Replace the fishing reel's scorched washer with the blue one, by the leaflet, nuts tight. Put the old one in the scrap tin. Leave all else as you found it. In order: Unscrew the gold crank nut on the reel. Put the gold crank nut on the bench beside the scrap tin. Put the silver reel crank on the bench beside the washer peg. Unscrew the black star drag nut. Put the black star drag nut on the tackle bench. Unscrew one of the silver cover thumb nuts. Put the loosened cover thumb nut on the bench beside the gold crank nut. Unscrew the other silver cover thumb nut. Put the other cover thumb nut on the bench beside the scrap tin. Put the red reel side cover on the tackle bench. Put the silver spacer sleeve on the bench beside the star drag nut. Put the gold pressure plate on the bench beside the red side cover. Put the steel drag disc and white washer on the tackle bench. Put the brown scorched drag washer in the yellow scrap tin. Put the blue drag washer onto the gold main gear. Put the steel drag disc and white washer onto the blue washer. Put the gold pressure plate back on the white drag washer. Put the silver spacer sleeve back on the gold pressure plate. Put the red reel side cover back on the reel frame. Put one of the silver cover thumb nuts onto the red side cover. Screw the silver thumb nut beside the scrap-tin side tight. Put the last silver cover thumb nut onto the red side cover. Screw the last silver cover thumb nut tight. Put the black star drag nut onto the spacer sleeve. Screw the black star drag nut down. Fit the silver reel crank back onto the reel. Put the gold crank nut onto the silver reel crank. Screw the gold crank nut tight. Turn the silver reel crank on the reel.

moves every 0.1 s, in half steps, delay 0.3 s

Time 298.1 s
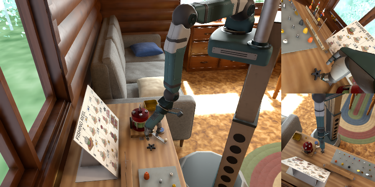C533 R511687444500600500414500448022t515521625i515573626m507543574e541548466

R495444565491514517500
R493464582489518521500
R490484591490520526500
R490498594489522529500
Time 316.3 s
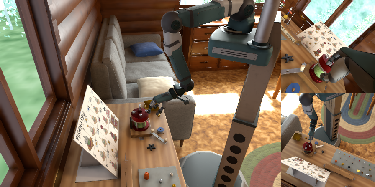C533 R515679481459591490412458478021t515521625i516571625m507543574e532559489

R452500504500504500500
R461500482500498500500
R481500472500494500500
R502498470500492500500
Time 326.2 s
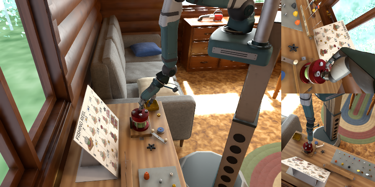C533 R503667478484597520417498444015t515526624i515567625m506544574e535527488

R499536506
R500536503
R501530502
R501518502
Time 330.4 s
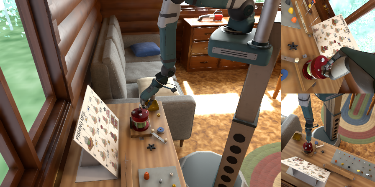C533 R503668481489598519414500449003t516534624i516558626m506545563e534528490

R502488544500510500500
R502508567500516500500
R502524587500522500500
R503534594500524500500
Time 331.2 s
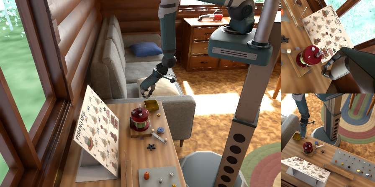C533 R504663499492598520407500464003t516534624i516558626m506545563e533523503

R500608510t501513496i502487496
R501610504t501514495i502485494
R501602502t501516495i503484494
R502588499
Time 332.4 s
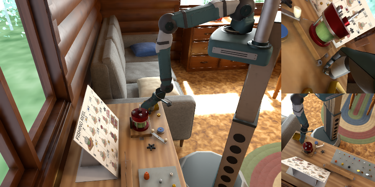C533 R504707509494598521404500472000t515540623i517551623m506545563e530566510

R500448500t500464504i498538504
R500418500t500454499i498547499m500500502
R500398500t501464496i501535496m500500502
R500388500i501517496m500500504
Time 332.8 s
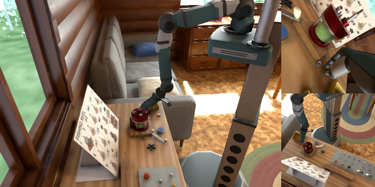C533 R504705509494598521404500472000t515535625i516557626m506544569e530564510

R500386500
R495390491496502498500
R491396479495502497500
R484416460491502492500
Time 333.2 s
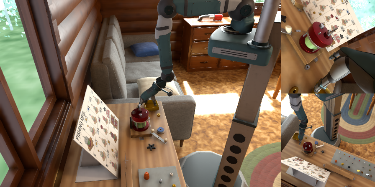C533 R504685509494598521404500472069t515490624i515604624m506544572e529545510

R476438440489504489500
R466460420483506485500
R460476407482508484500
R464488412485508484500
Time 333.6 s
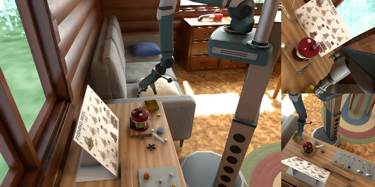C533 R503664504496598517404501473072t515488623i515605624m506544574e533523507

R473494427489506486500
R484506454494504492500
R493516475495502497500
R498516491
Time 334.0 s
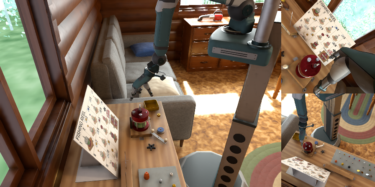C533 R496659487508600506403509477072t515488623i515605624m506544574e536517497

hold
R502500499500500500500
hold
hold
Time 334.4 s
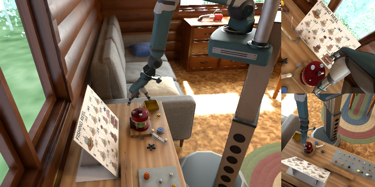C533 R493661481512599503403512479072t515488623i515605624m506544574e536520494

Ri501501500m500499504
Ri503501500m499505522
Ri504500500m498528543
Ri504500500m497552542
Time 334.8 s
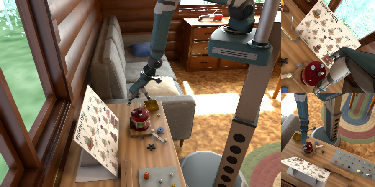C533 R494661480512599503403512479072t515488623i515605624m506544574e536520493

Rm498554525
Ri502501500m501536507
hold
hold
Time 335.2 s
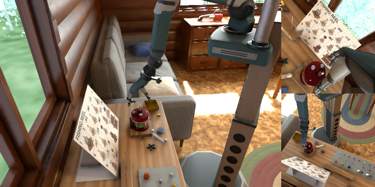C533 R494661480512599503403512479091t515488623i520605624m503581623e536520493

R500516503
R499532506500502500500
R498548507
R495554507
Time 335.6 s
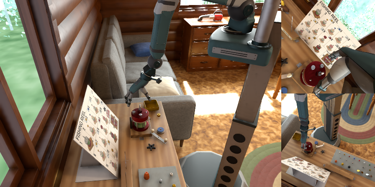C533 R494661480512599503403512479096t515488623i521606624m504605626e536520493

R498548504
R505534506
R525518526500506500500
R542506544500508500500
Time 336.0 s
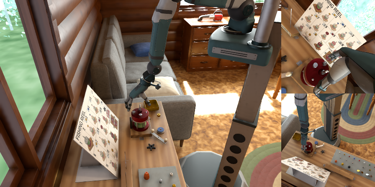C533 R493671482512599503403513480096t515488623i521606624m504606626e533528494

R530498522
R509498488500496500500
R497500464500492500500
R502502458500490500500
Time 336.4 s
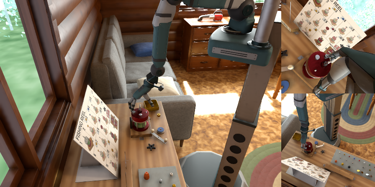C533 R499674487512599502402512483096t515488623i521606624m504606626e532531496

R511502453500488500500i503499501
R515502458500490500500i504495502
R486500488500498500500
R458500525500508500500i501501500
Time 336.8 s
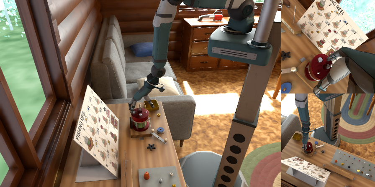C533 R498674481512599502403512479096t515488623i520610623m504607625e532531493

R484498551500512500500m501497500
R526500553500510500500m500499500
R533500523500504500500
R512500486500496500500m500501500
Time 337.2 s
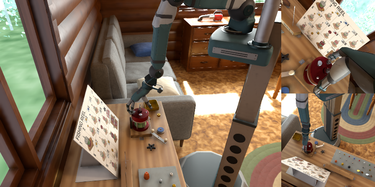C533 R494674482511599502403511480096t515488623i522604625m504606625e532532493

R499500466502492499500m500501500
R501500459502490499500
R510500451500488500500i504498501
R514500456500490500500i504495502
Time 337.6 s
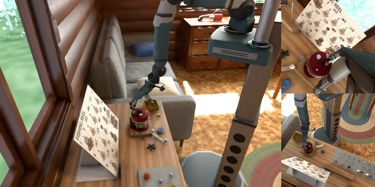C533 R499674485511599502402512482096t515488623i517606624m504606625e532531495

R486500488502498499500
R460500526500508497500i501500500m502494501
R482500552500512500500i500501500
R525500554500512500500m500499500
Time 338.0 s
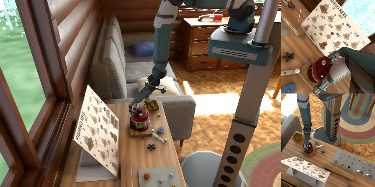C533 R499674478511599503404512476096t515488623i521605624m504610625e533531491

R533500523500504500500
R512500486500496500500
R499500466500492500500m500501500
R501500459500490500500
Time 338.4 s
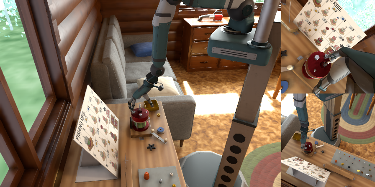C533 R498674487512599502402512484096t515488623i522606624m505605625e532531496

R512500450500488500500i504499501
R516502455502488499500i504496502
R484502490500498500500
R458500528500508500500m502494501
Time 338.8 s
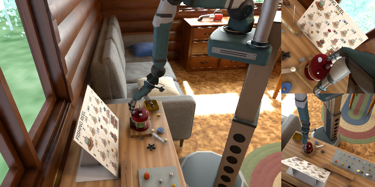C533 R498674482512599502403512479096t515488623i519609623m504607625e532531494

R484500551500512500500
R526500553500510500500m500499500
R533498523500504500500m499501500
R512498486500496500500i499500500
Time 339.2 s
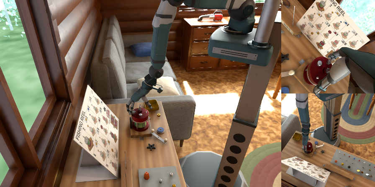C533 R495674480511599503403512479096t515488623i522606624m505607625e532532493

R499500466500492500500
R501502459500490500500i502501500
R509502453500488500500i504500500
R514502456502490499500i504497502
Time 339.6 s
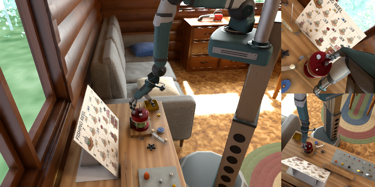C533 R499674485512599502402512481096t515488623i518605624m504606625e532531495

R484500490502498499500i502498501
R460500526500508500500i501501500m503495501
R484500551500514500500m501497501
R526500553500512500500m500499500
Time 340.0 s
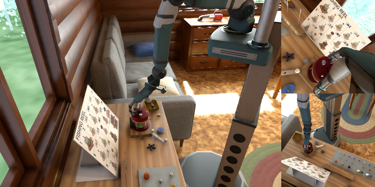C533 R499674478511599503404512476096t515488623i520605625m502611624e533531491

R533498523500504500500
R512498486500496500500
R499500466500492500500
R501502459500490500500i503502499
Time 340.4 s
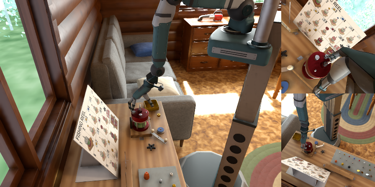C533 R498674487512599502402512483096t515488623i521605625m504606625e532531496

R507500451500488500500i506504499
R509500447502486499500i510506499
R483500465502492499500i513506499
R463502488500500500500i516504500m503499501
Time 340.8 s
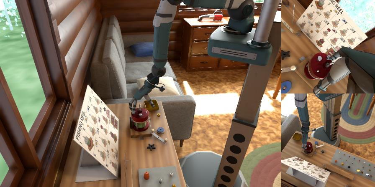C533 R499674484512599502403512480096t515488623i512602625m502606625e532531494

R489502529500508500500i505499501m501500500
R529498553500510500500i498498501
R531498527500502500500
R509500485501496502500i497498501
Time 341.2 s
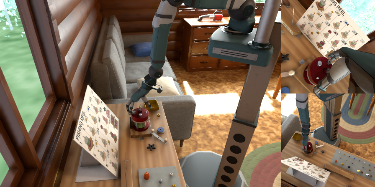C533 R494674481512599503403512480096t515488623i525608623m504607625e532532493

R498502461500492500500
R502502458500490500500
R511500453500488500500i505498501
R515500458502488499500
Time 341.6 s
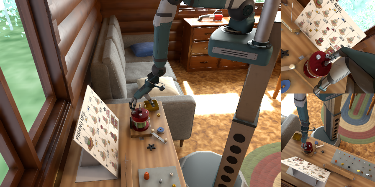C533 R499674486512599502402512482096t515488623i519606624m504607625e532531495

R484500490502498499500i502497501m502497501
R458500525500508500500i501500500m503494501
R482500552500514500500i500501500m501496501
R527500555500512500500i499501500m500499500
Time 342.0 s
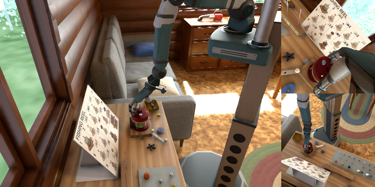C533 R499674478512599503404512475096t515488623i521606624m503610624e533531491

R533500523500504500500m499501500
R512498486500496500500
R497500467500492500500m500501500
R498500461500490500500
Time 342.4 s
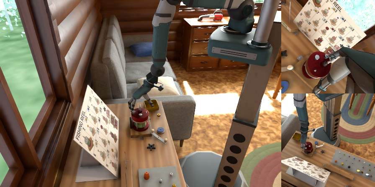C533 R499674487512599502402512483096t515488623i521606624m504605625e532531496

R504500466i506499501
hold
Ri503495502
R502502496i501498501
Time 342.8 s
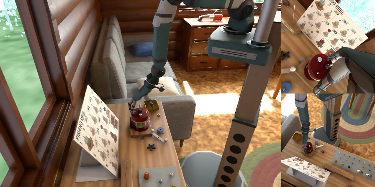C533 R498674482511599502403512479096t515488623i518610623m504607625e532531494

R502502493m502497501
R510500480500494500500i499499500
R511500471500492500500i499500500m503496501
R484500492502498499500
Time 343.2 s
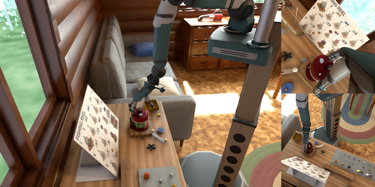C533 R498674481512599502403512479096t515488623i523606624m503609625e533531492

R458500528502508499500i499503499m502492501
R483500554500514500500
R526500556500512500500m499501500
R531498524500504500500
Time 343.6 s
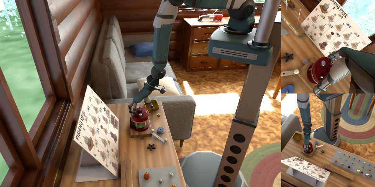C533 R497674479512599503403512477096t515488623i522605625m505606626e533532491

R510498484500496500500
R499502466500492500500
R501502459500490500500
R510502451500488500500i506500501m500501500
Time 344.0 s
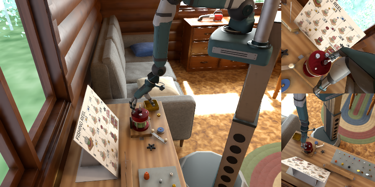C533 R499674486512599502402512483096t515488623i520606624m505605626e532531496

R516502455502488499500i505496502
R486500488502498499500i503498501
R456500522500508500500i501500500m502495501
R467500526i499501500m501497500
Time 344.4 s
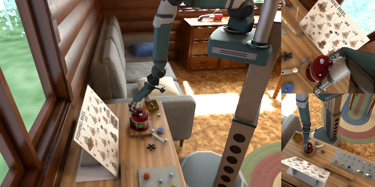C533 R499674479511599503403512477096t515488623i521606624m502610625e533531492

R503500510m500499500
R528498496500498500500
R534498491
R523500494500496500500
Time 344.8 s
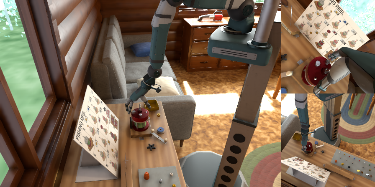C533 R494674482512599502403512480096t515488623i522606624m504606625e532532493

R513502495
R511502491
R515500486500496500500m502495501
R518500478502494499500m503493501
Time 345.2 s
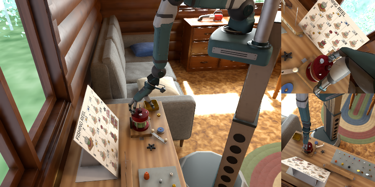C533 R499674481511599503403512478096t515488623i521605624m503610625e533531492

R516500472500492497500m503490502
R490500477m502489502
R458500492500500500500m500495501
R460500521500508500500m499501500
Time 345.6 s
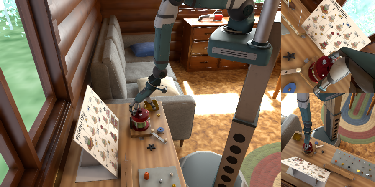C533 R501674478511599503404512475096t515488623i521604625m504612624e533531490

R485500542500510500500m499503500
R513500533
R527500509
R523500494500498500500
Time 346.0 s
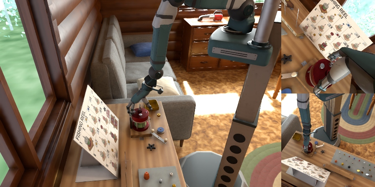C533 R495674478512599503403513477096t515488623i521604625m505604626e533532490

R514500492500498500500
R513500490500498500500m502497500
R515500486500496500500m502495500
R518500478500494500500m503493501
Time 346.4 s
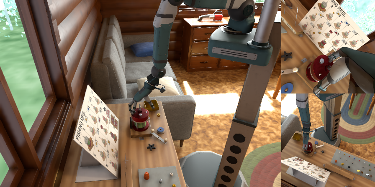C533 R499674480512599503403512478096t515488623i521605624m503610625e533531492

R516500472502492499500m503490502
R488500479m502489502
R457500493500500500500m500496501
R460500521500508500500m499502500
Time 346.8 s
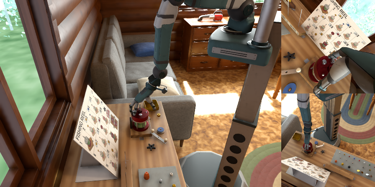C533 R501674477511599503404512475096t515488623i521605625m505610624e533531490

R486500541500512500500
R513498530
R527498509500500500500
R522500496m500501500
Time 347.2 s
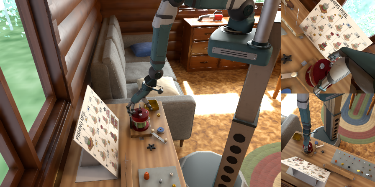C533 R495674478512599503403512477096t515488623i521605625m505604626e533532490

R515502493500498500500
R512502493500498500500
R514500489500496500500m500494501
R518500481502494499500m500492501
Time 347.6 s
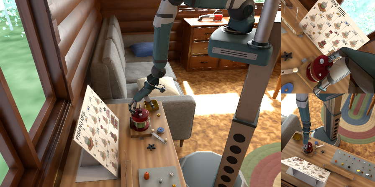C533 R499674480512599503403512478096t515488623i521605625m504610625e533531492

R514502476502494499500m500490502
R486502483m499491502
R455500494500502500500m500499500
R460498521500508500500m500502500
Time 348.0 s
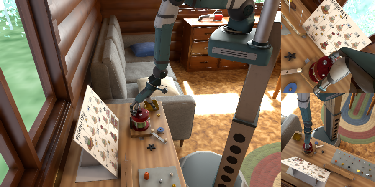C533 R501674477512599503404512475096t515488623i521605625m505608625e533531490

R486498541500510500500m500503500
R515498532m500502500
R527500509
R522500496500498500500
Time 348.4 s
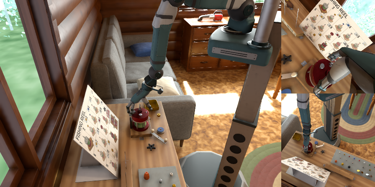C533 R495674478512599503403512477096t515488623i521605625m504605626e533532490

R512502493
R511502491500496500500
R514500489500496500500m501495501
R518500481500494500500m501493501
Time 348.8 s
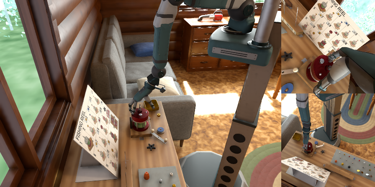C533 R499674480512599503403512478096t515488623i521605625m504610625e533531492

R516500475502494499500m500490501
R488502481m499491501
R455500494500502500500m500499500
R459500522500508500500m500502500
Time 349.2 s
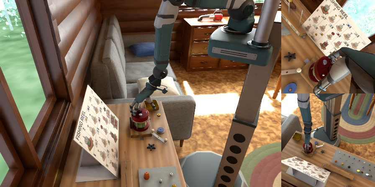C533 R501674477511599503404512475096t515488623i521605625m505608625e533531490

R485498542500510500500m500503500
R515498532
R527500509
R523500494500498500500
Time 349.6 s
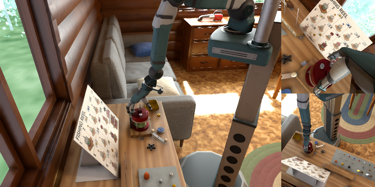C533 R495674478512599503403512477096t515488623i521605625m504605625e533532490

R514502492
R511500491500496500500
R513500490m501494501
R518500481502494499500
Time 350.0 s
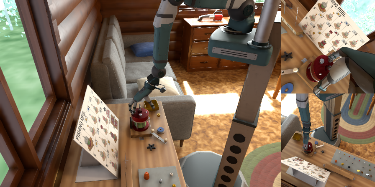C533 R499674480511599503403512478096t515488623i521605625m504610624e533531492

R520502477500494497500m500491502
R515500483500496500500m499491502
R505500493500498500500m499499500
Rm500502500
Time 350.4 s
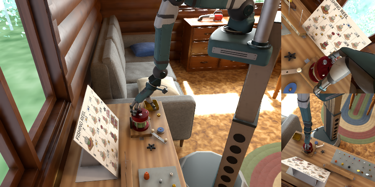C533 R501674477512599503404512475096t515488623i521605625m505608625e533531490

hold
R496500498m500502500
R473500498500502500500
R450500498
